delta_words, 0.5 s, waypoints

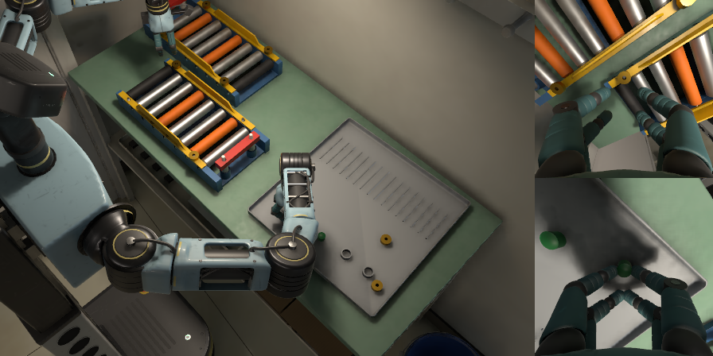R 67 1242 664, 0 100 0, -100 0 9, 14, tips 19 -14 131, 19 16 131, -19 6 127, -19 -6 127. L -287 1110 1138, 0 100 0, 21 0 -98, 34, tips 19 25 131, 19 -25 131, -19 -24 131, -19 24 131. Base. Camera 1264, 0 85 53, 100 0 0

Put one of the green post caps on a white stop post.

R left 54 up 96 away 51 cw 14 close 14t500510497i500484494m500494497r500505498 L right 0 close 1t500500500i500500500m500500500r500500500
